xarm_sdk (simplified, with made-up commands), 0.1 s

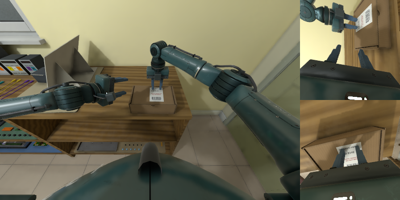R 578 -39 896, 0 0 -100, -2 -100 0, 33. L 477 119 981, 75 -54 -38, -31 22 -93, 55. Base. Head 0 45. Camera 111 0 1259, 71 0 -71, 0 -100 0
right.set_servo_cartesian([578.3, -38.9, 896.4, 179.8, -0.1, -1.2])
right.set_gripper_position(255)
left.set_servo_cartesian([477.0, 119.4, 980.6, -112.2, 0.0, -125.6])
left.set_gripper_position(425)
base.move(0.0, 0.0, 0.0)
head.move(0.0, 45.1)

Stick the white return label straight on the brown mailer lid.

right.set_servo_cartesian([555.3, -39.0, 904.4, 179.9, 0.0, -1.2])
left.set_servo_cartesian([476.5, 119.3, 981.3, -112.1, 0.1, -125.6])
base.move(-0.1, -0.1, 0.0)
